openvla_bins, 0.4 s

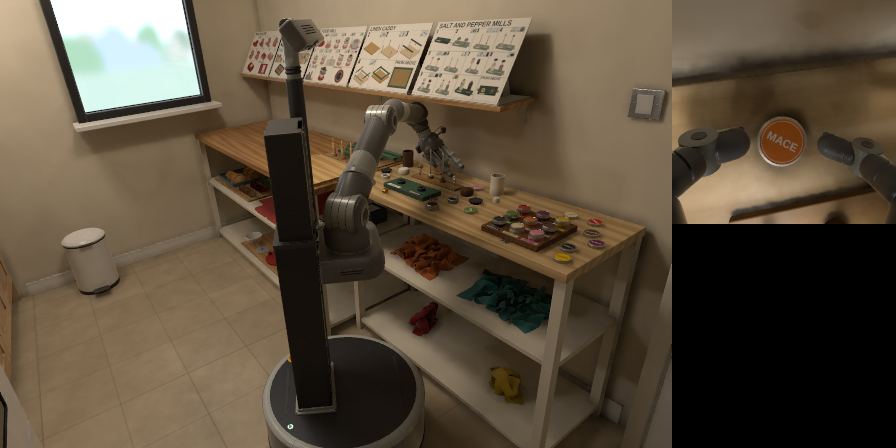R 469 -256 1997, 49 74 46, 37 30 -88, 53, tips 0 -39 161, 30 125 157, 0 37 164, -30 122 159. Base. Camera 675, -8 -90 -42

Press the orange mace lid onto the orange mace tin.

129 139 133 128 128 128 89 128 128 128 128 128 128 128 128 128 128 128 128 128 128 128
